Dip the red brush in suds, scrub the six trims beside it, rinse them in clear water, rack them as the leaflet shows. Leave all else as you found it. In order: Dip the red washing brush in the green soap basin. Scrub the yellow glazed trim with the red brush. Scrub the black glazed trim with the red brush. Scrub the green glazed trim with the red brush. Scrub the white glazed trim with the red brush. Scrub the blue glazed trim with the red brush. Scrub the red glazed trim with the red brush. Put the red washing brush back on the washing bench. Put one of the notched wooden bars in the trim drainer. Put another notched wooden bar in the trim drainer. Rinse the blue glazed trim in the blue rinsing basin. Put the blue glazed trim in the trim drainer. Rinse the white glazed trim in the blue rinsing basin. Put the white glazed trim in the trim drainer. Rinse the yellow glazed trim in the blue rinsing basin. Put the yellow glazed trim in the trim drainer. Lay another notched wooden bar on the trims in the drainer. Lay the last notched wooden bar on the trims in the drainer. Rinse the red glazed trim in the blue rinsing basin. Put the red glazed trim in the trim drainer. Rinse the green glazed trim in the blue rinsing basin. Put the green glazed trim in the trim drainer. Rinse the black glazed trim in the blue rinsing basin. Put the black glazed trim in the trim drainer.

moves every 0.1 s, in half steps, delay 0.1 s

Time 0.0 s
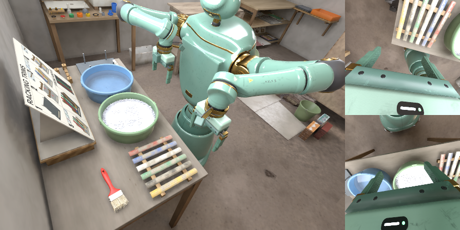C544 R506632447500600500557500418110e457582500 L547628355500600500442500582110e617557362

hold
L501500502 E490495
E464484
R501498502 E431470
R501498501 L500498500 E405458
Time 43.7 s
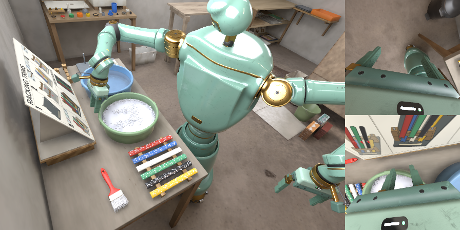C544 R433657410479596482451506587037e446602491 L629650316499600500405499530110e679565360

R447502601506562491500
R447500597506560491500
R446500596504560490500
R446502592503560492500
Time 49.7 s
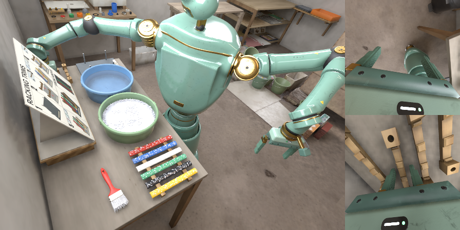C544 R352685475500600500592500539037e413606505 L624650358500600500401500512110e665565410

hold
hold
hold
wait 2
R500472500
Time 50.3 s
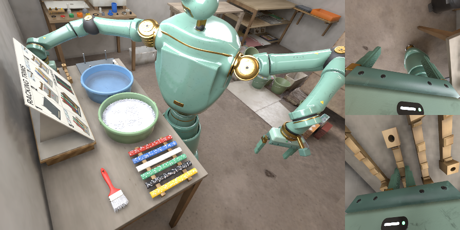C544 R352685475500600500592500539015e413606505 L624650358500600500401500512110e665565410

R500444500
R499418502
R502406505
R510402514500498500500
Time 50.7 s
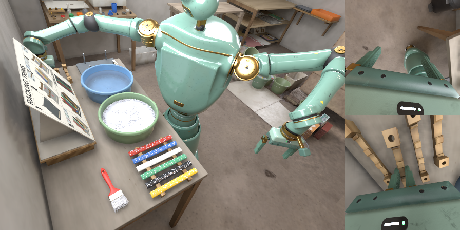C544 R352672475500600500592500539015e414601510 L624650358500600500401500512110e665565410

R521410531
R539440557500496500500
R555474578501492498500e546460585
R563494589499492497500e552462585
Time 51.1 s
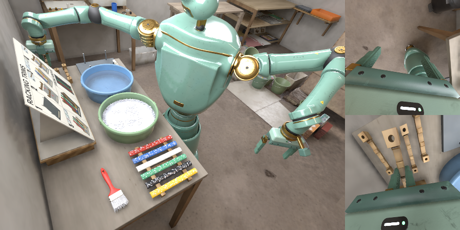C544 R360656486499600500591501542015e421593524 L624650358500600500401500512110e665565410

R563500591499492497500e560470581
R563502591501492498500
R563502591501490498500
R564502594501490498500
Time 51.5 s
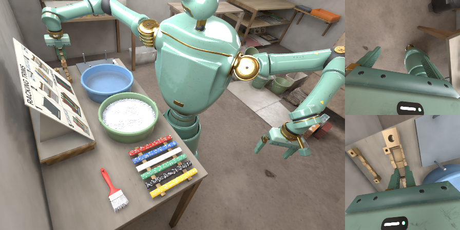C544 R373656505499600500588501548015e434586540 L624650358500600500401500512110e665565410

R561502588501492498500e569482555
R552502574501494498500e559490543
R538502554501496498500
R519502528
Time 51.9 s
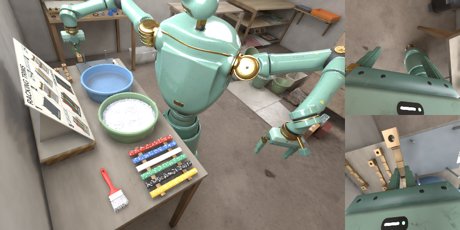C544 R383657519499600500585500552015e447583550 L624650358500600500401500512110e665565410

R507500509
hold
hold
hold
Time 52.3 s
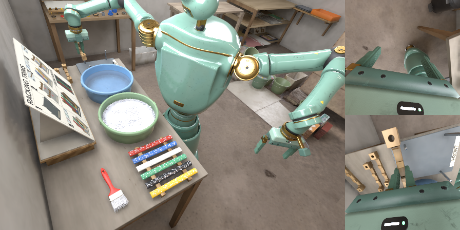C544 R385657521500600500585500552015e448583550 L624650358500600500401500512110e665565410

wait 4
R497500501
hold
hold
hold
R521506490
